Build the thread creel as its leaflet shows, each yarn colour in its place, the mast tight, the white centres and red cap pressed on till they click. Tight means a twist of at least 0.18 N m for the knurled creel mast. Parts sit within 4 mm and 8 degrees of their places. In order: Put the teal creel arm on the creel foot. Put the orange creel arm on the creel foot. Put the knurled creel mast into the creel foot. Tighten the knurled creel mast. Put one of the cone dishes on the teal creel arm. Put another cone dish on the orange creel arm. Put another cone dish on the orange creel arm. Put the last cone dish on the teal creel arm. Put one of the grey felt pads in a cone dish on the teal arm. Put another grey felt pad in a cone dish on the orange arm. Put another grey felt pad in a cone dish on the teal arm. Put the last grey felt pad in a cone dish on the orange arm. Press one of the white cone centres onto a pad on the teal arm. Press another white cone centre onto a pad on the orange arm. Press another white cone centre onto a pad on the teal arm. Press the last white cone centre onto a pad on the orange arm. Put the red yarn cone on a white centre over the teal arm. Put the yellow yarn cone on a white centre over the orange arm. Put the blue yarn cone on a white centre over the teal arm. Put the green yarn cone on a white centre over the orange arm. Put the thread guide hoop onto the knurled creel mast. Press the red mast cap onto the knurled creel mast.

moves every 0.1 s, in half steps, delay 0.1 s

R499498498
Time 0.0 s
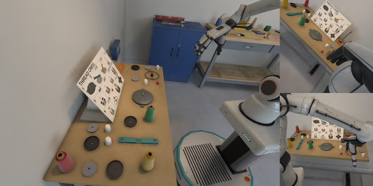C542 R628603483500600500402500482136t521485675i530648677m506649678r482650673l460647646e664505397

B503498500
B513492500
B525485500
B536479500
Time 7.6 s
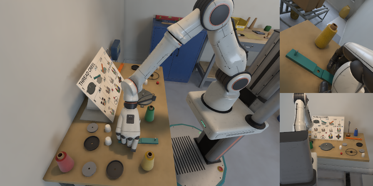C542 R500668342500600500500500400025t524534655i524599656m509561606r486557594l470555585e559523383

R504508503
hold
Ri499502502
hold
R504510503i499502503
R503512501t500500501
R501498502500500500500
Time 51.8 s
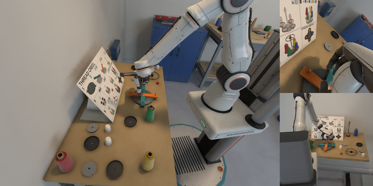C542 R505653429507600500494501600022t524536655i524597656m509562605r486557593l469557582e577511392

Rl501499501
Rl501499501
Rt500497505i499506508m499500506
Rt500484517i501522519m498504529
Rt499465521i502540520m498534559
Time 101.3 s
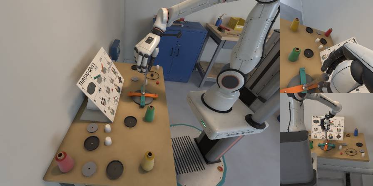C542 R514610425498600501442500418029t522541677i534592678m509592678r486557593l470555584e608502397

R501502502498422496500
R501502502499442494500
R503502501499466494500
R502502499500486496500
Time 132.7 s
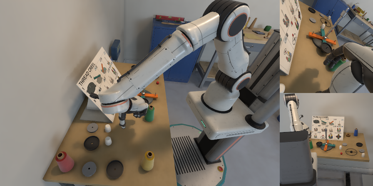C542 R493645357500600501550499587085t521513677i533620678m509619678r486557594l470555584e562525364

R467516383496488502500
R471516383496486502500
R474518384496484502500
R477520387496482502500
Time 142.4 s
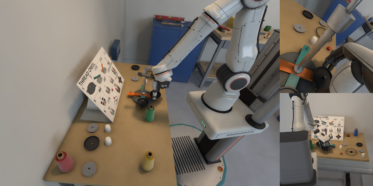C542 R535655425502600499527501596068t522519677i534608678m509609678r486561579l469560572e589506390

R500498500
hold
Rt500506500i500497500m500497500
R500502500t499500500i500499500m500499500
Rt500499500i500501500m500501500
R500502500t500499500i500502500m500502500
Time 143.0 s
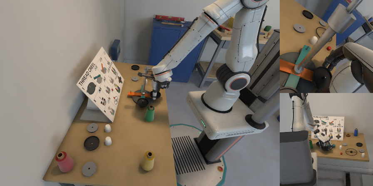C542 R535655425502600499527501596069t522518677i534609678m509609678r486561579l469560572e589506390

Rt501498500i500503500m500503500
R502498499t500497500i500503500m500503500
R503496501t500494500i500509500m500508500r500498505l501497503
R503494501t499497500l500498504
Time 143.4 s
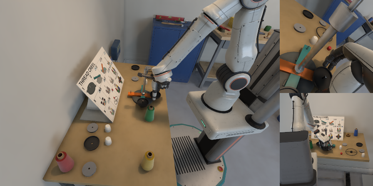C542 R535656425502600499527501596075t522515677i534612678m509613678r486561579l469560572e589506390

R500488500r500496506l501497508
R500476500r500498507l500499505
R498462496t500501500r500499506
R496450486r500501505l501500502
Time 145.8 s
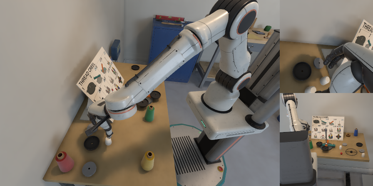C542 R460646343503600501426501567085t522513677i534620678m509619678r486557594l469556585e564524363

R457552474496468506500
R477542489496484506500
R489526496
R497510499497498504500
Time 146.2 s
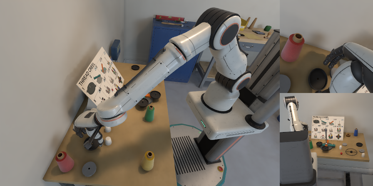C542 R450657336502600501412501547085t522513677i534620678m509619678r486557594l469556585e557531361

R501502502
hold
hold
R501512502
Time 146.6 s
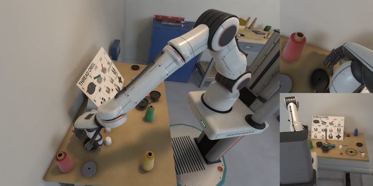C542 R449658336501600500411501546085t522513677i534620678m509619678r486557594l469556585e556532361

R501524502
R501528502
R501520502
R504512503
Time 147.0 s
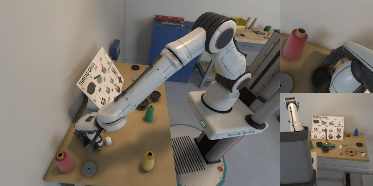C542 R449663336501600500411501546085t522513677i534620678m509619678r486557594l469556585e555534360

hold
R503502501m500501500
hold
Rt500502500i500497500m500497500
Rt500504500i500495500m500495500
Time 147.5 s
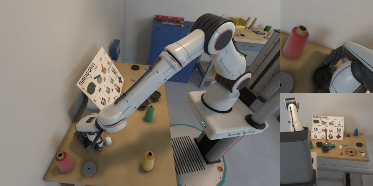C542 R449664336500600500411500546085t521513677i534620678m509619678r486557594l469556585e554535360

Ri500495500
Rt500504500i500495500m500495500
Rt500504500i500495500m500495500
Rt500504500i500495500
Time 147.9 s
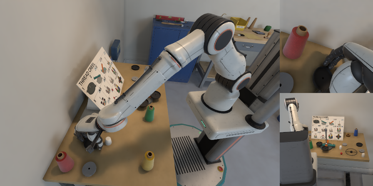C542 R449664336500600500411500546076t521516677i534614678m509614678r486557594l469556585e554535360

Rt500504500i500495500m500495500
Rt500504500i500495500m500495500
Rt500499500i500495500m500501500
Ri500495500
Rt500503500i499499500m500499500
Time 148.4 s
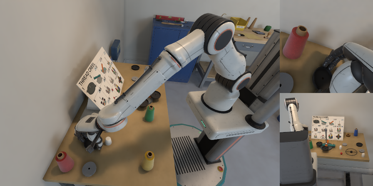C542 R449664336500600499411500546071t521517677i534609678m509610678r486557594l469556585e554535360

Rt500508500i499498500m500496500r500500498l501500498
Rt501513499i499496499m500494499r500500496l501501496
Ri499495499r500500496
R504500503t501512499i500494499m500494499r500500496l501501496
R504486503r500500496l501501497
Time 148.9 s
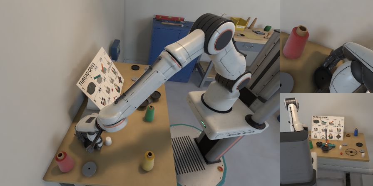C542 R449664336500600499411500546069t521519677i534608678m509610678r486557590l470557581e554534360

R504468503m500494499r500500496l501501497
R501444502500498500500r500501496l500501497
R505428506500494500500
R510406515500484500500r500501496l500501497
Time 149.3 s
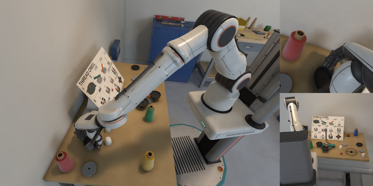C542 R449658336500600500411500546068t522519677i534608678m509609678r486557585l470558577e557531361

R516394525500474500500
R523406535500466500500r499501497l500501497
R528430544499460498500
R529446546499460498500r499502498
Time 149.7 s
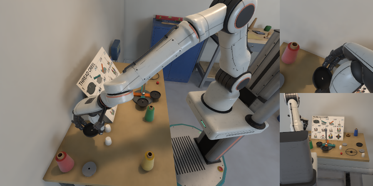C542 R451639340499600500405499532068t522519677i534608678m509609678r486558582l470559574e568519370

R529454548499466498500
R532468549499472498500
R529478548499476498500
R529480548499478498500
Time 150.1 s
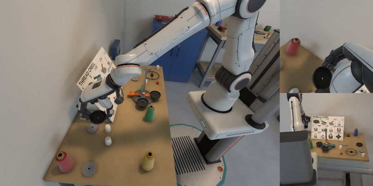C542 R458628349500600500400500505068t522519677i534608678m509609678r486560580l469560572e578511379

R533480555499478498500
R537482564499482498500
R538486571498486501500
R540492576499486498500
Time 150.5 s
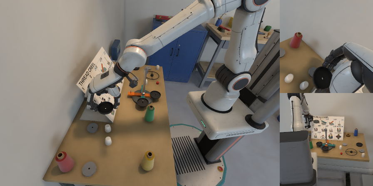C542 R465624362500600500401500487068t522519677i534608678m509609678r486560580l469560572e586507385

R540500581499486498500
R539504583499486498500
R537508582499486498500
R533514579501484497500
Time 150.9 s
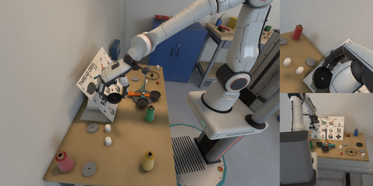C542 R473623377499600499403499478068t522519677i534608678m509609678r486560580l469560572e593504390

R532520582502480499500
R532526582502476499500
R533530584501470497500
R535536588501462497500
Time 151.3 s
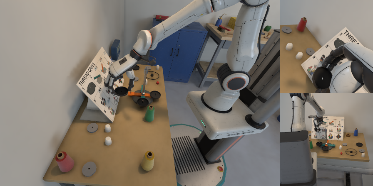C542 R480627397499600499407499462068t522519677i534608678m509609678r486560580l469560572e593505395

R536544591499452498500
R536554591499446498500
R531558580501448497500
R528556564501454497500
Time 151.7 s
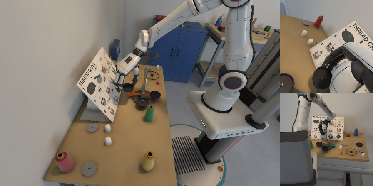C542 R487635414499600499422499437068t522519677i534608678m509609678r486560580l469560572e584509406

R519546540501470497500
R509536520501484497500
R504520505
hold
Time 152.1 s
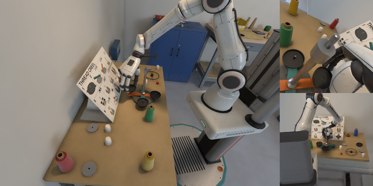C542 R492646426499600499443498418068t522519677i534608678m509609678r486560580l469560572e575517416

R502498499502500499500
hold
hold
R502502499503500501500
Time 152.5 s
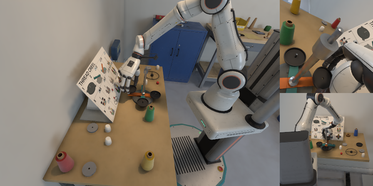C542 R492648426500600499445499417068t522519677i534608678m509609678r486560580l469560572e574517416

R504506498504498503500
R503508496
R503508496501500502500
R502510499
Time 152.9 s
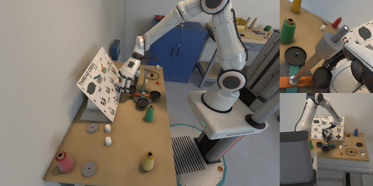C542 R492649426499600501445500416068t522519677i534608678m509609678r486560580l469560572e574517416

R502508499
R502508499
R502508499
R502508499
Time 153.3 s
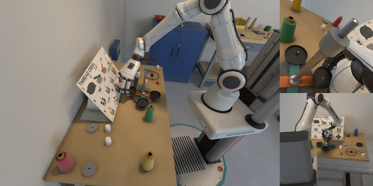C542 R492651426499600501445500417068t522519677i534608678m509609678r486560580l469560572e573518416

R502508499
R502508499
R503508501
R503508501
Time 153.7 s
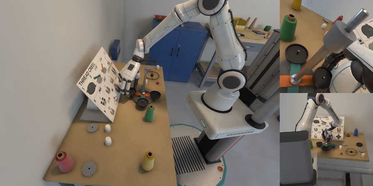C542 R492653426499600501445500417068t522519677i534608678m509609678r486560580l469560572e572518417

R502506499
R502504499
hold
hold
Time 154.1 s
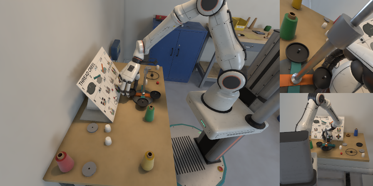C542 R492655426499600501445500417068t522519677i534608678m509609678r486560580l469560572e571519417

hold
hold
hold
R504496498
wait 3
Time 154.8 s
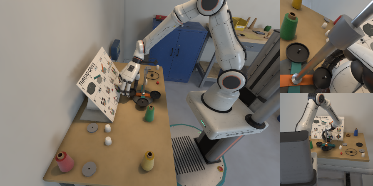C542 R492655426499600501445500417068t521519677i534608678m509609678r486560580l469560572e571519417

R502500499t500506500i499497500m500497500
Rt499500500i500499500m500499500
R502500499t500499500i500501500m500501500
R502500499t500499500i500502500m500502500
Rt501498500i500503500m500502500
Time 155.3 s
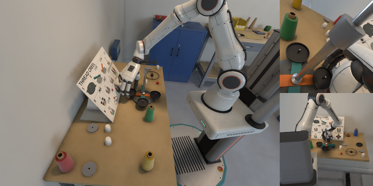C542 R492655426499600501445500417071t521517677i534609678m509611678r486560580l469560572e571519417

R502496499t500497500i500503500m500503500
R502494499t500494500i500509500m500508500r500500504l501497503
R502492499t500497500r500498505l500498504
R502482499r501496506l501497508
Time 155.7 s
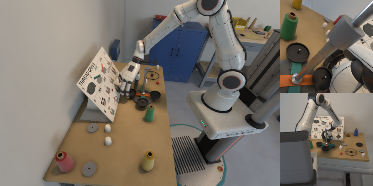C542 R492655426499600501445500417079t521514677i534614678m509615678r486560581l469559573e571519417

R501470502r500498508l500499505
R500466518500502500500
R496470537500504500500r500501505l501500502
R492476568500508500500r500500503l501500502
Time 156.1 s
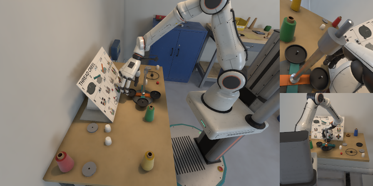C542 R492649428498600501444500417085t521513677i534619678m509619678r486557591l469556580e574517416

R490484596499510498500l501500502
R492492614499508498500l500500502
R496500623500508500500r500500501l500500502
R502504625502506499500
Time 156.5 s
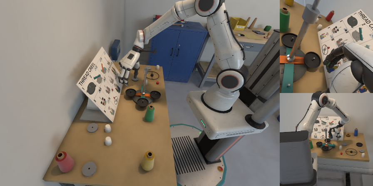C542 R490646450499600500439500421085t521513677i534619678m509620678r486557593l469556583e573521424

R506508625502506499500l501499501
R510510624502506499500
R512512625502506499500
R513512626502508499500
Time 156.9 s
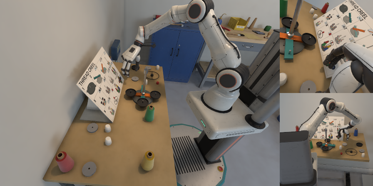C542 R492648478500600500436499423085t521513677i534619678m509620678r486557594l470555584e571532438

R513512626503510501500
R516510623503514501500
R521512619503518501500
R520516603503518501500
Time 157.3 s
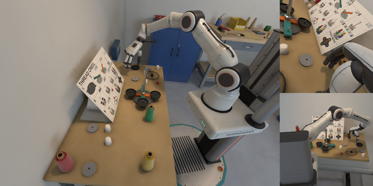C542 R494651502500600499430499428085t521513677i534619678m509619678r486557594l470555584e571547452

R517520583503516501500
R510524553503510501500
R507524528504506500500
R502516508
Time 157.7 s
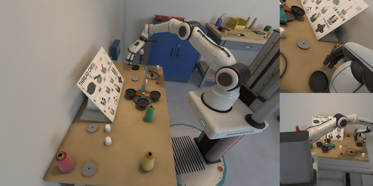C542 R498655520500600499423499436085t521513677i534619678m509619678r486557594l470555584e573562461

hold
hold
hold
R499498498500500500500
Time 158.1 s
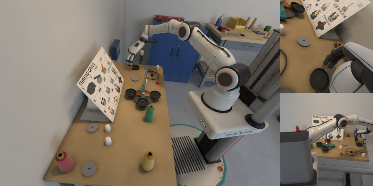C542 R499657522500600500422500437085t521513677i534619678m509619678r486557594l470555584e573563462

R501500497
R501512497
R500524496
R500528496
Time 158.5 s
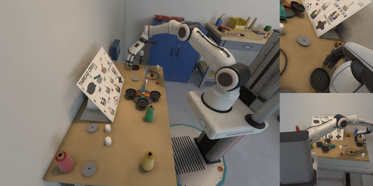C542 R498660522500600500422500437085t521513677i534619678m509619678r486557594l470555584e573564462

R501522497
R502512499
hold
R502500499500502500500
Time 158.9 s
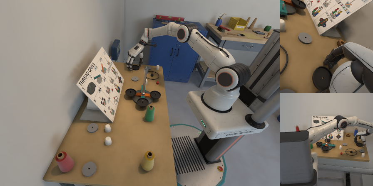C542 R498664521500600500422500437085t521513677i534619678m509619678r486557594l470555584e572566463

hold
hold
Rt500502500i499497500m500497500
Rt500504500i499495500m500495500
Ri500495500
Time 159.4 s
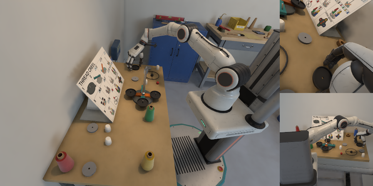C542 R498664521499600500422499438083t521513677i534618678m509618678r486557594l470555584e572566463

Rt500504500i500495500m500495500
Rt500504500i500495500m500495500
Rt500504500i500495500m500495500
Rt500504500i500495500m500495500
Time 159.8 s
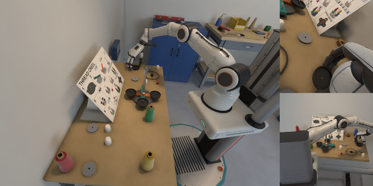C542 R498664521500600500422500438073t521517677i534611678m509612678r486557594l470555584e572566463

Rt500499500i500495500m500495500
Rt500503500i500499500m500499500
Rt500508499i500499499m500499499r500501497l500501498
Rt501513499i500497499m500498499r500500496l501500496
Rm500496499r500500496l501501496
R501496497t501511499i499494500m499494499r500500496l501501496
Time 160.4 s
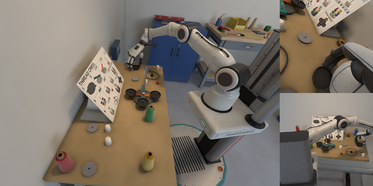C542 R498664522500600500422500438070t521519677i534610678m509610678r486557591l470556582e572566463

R501486497r500500496l501501496
R500472496r500500496
R500464478500496500500m500494499r500501496l500501497
R501464455500494500500t500511499i500494499r499501496l500501497
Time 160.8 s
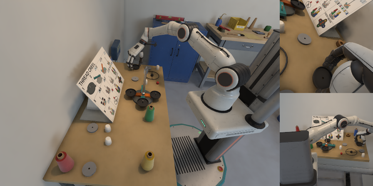C542 R498661521500600500422500438069t522519677i533609678m508610678r486557586l471557577e573564462

R501464427500492500500
R501464404500488500500r499501497l500501497
R505468389500488500500
R511472382497490499500
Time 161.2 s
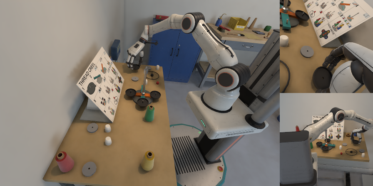C542 R498654507499600501426500433069t521519677i534609678m509609678r486557582l470558574e573547454

R519474381497492499500r500502499l500501499
R526476382
R532476381
R536478384496502500500r500502499
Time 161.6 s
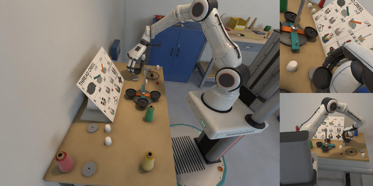C542 R501649481499600501429500429069t521519677i534609678m509609678r486559580l469559572e577528439

R540480388496508500500
R542482396497512499500
R537488410497512499500
R528498429497510499500
